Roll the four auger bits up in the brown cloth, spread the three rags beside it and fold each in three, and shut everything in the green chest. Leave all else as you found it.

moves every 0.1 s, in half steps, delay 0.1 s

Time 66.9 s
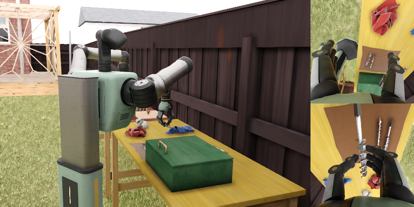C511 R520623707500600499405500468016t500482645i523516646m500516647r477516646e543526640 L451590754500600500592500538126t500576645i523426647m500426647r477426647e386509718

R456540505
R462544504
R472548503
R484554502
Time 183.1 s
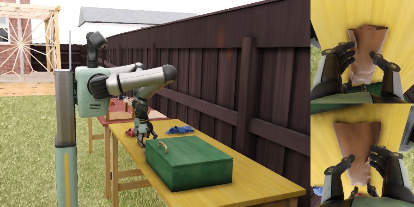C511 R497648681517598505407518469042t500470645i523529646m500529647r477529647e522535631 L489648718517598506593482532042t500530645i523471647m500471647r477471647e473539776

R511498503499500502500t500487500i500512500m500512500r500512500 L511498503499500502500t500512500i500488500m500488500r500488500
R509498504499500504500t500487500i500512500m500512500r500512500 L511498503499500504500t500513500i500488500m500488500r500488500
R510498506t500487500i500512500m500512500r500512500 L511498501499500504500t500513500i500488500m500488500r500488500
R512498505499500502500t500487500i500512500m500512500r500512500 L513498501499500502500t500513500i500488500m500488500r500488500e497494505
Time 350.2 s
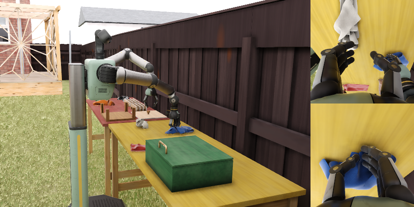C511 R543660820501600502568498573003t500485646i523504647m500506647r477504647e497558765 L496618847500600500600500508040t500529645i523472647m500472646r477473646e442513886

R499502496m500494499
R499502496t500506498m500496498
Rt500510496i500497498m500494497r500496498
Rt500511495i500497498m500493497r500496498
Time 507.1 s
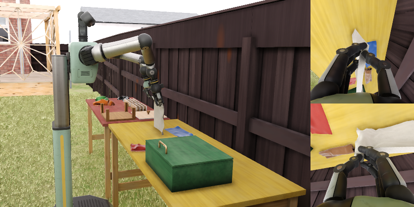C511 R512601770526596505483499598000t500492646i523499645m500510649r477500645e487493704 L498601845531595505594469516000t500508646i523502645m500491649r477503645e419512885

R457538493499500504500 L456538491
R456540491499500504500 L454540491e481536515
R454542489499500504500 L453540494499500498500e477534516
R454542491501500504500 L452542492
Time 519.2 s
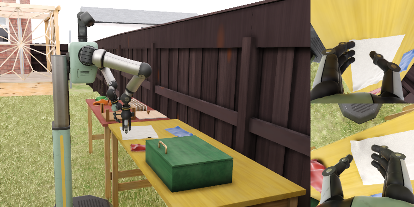C511 R453647760500600502491498600045t500468645i523530646m500530646r477530647e487535705 L437646838537593507591462516036t500528645i523474647m500474647r477474647e388539899

R512462505t500501500 L505466503
R512462505t500502500i500498500m500498500r500497500 L504464501
R517460508t500503500i500499500m500498500r500498500 L506464500
R521462511t500501500i500500501m500499500r500499500 L508464500
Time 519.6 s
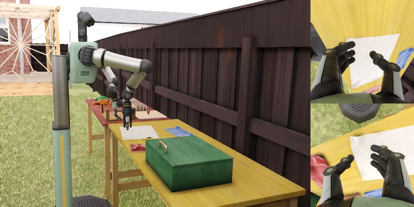C511 R457638762500600502491498600039t500471645i523528646m500527646r477527647e488529705 L439637838537593506591462516036t500528645i523474647m500474647r477474647e388535900

R532464521500506500500t500501500i500500501 L514466498499492502500
R540466527500514500500t500504499i500498500m500498500r500498500 L517468494496484507500
R548468535500516500500t500501500i500499499m500501500r500499500 L523470492496480509500
R556468539500516500500i500498499m500499500e502474524 L529468490494474510500
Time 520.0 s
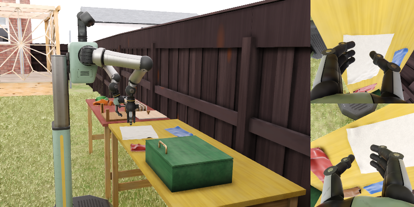C511 R464632767500600502498498600036t500473645i523527647m500527646r477527647e489524706 L442631838534594507591465523036t500528645i523474647m500474647r477474647e395532898

R558468541500518500500i500499500e502474524 L530468490494472510500
R556470541500518500500t500499500e501480527 L529470490494472510500
R556470541500516500500e500484531 L528470489494472510500
R556468539500516500500e500484531 L528470489494472510500e550468477
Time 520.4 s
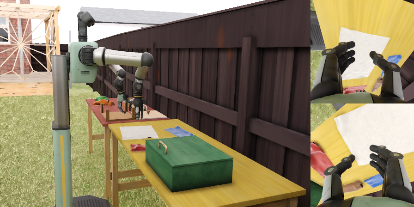C511 R478625777500600502512498599036t500473645i523526647m500526646r477526647e489519712 L449624836524597508585475545036t500528645i523474647m500474647r477474647e406528894

R556468539499516498500e498484532 L530470488494472510500e548458479
R556468541499518498500e497486536 L530470488494472510500e544454478
R556468541500518500500e496486538 L530468488492474510500e537454476
R556470541500516500500 L529470490492474510500e528466480
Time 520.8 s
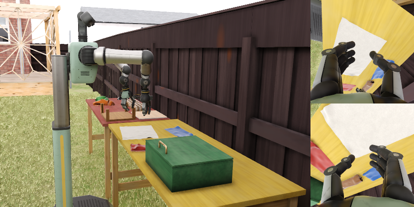C511 R489619785500600501523499597036t500472645i523526647m500526646r477526647e489515719 L455619834517598507577482561036t500528645i523474647m500474647r477474647e415518889

R556468541500516500500 L530470490492472510500e530468480
R556468539499516498500 L528470489492472510500
R558468541499516498500 L530468488494474510500e527464476
R556470539500516500500e485478560 L528472489494474510500e525462477
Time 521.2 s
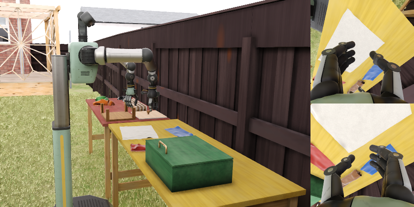C511 R502613794500600501535499594036t500472645i523526647m500526646r477526647e487512729 L461613832508600504564492577036t500528645i523474647m500474647r477474647e420511885

R558468541500518500500e478476568 L530468490494472510500e524462475
R556470539499518498500 L527472491492474510500e518476481
R534478526 L519480493495484505500
R510490508
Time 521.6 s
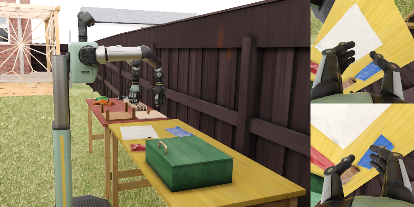C511 R515606803500600500547500588036t500472645i523526647m500526646r477526647e483508741 L468607830500600500548500587036t500528645i523474647m500474647r477474647e424505881

L497498497500498500500
hold
R497498497500502500500
L499498498
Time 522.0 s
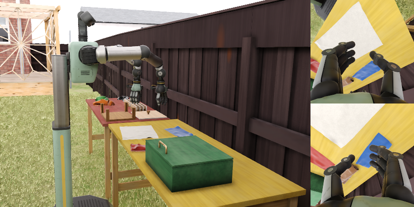C511 R515606804500600500547500588036t500472645i523526647m500526646r477526647e483509742 L468606830500600500547500588036t500528645i523474647m500474647r477474647e424505881

B500498502
B499492509
B498482521
R498498492 B496471534
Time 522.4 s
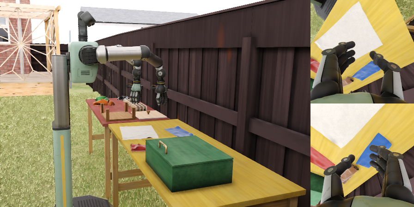C511 R515606805500600500546500589036t500472645i523526647m500526646r477526647e484509742 L467607830500600499545501589036t500528645i523474647m500474647r477474647e421505879

R499496490502500499500 B496462546
B495453556
R498498494 B495446564
B495441569
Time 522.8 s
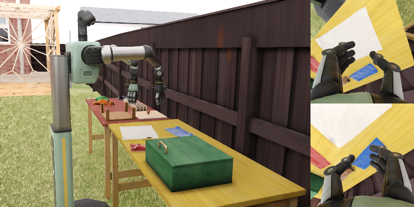C511 R511606809500600500532500595036t500472645i523526647m500526646r477526647e491509741 L460606826500600500532500595036t500528645i523474647m500474647r477474647e406505867

B495437575
B495437576
B496438575
B496439573
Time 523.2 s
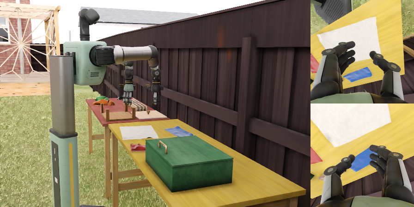C511 R505606814500600500510500599036t500472645i523526647m500526646r477526647e499509744 L451606820500600500510500599036t500528645i523474647m500474647r477474647e389506848

B495442569
B495448562
B496456553
B496465543
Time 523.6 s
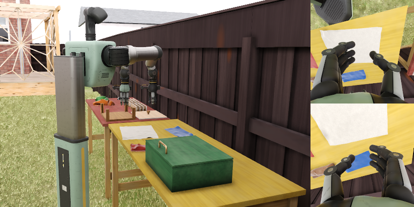C511 R498606817500600500490500600036t500472645i523526647m500526646r477526647e506509748 L445606812500600500490500600036t500528645i523474647m500474647r477474647e378506829

B497475530
B498486517
hold
hold
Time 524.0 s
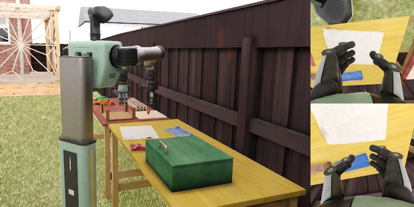C511 R496606818500600500482500598036t500472645i523526647m500526646r477526647e508509749 L443606809500600500482500598036t500528645i523474647m500474647r477474647e376506822

hold
hold
hold
hold
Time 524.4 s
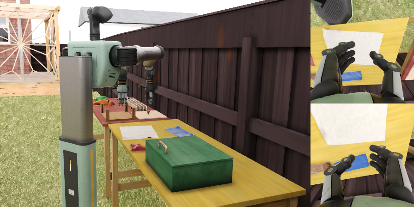C511 R495606819500600500483500598036t500472645i523526647m500526646r477526647e508509749 L442606810500600499482500598036t500528645i523474647m500474647r477474647e376505822

L501498496
hold
hold
hold
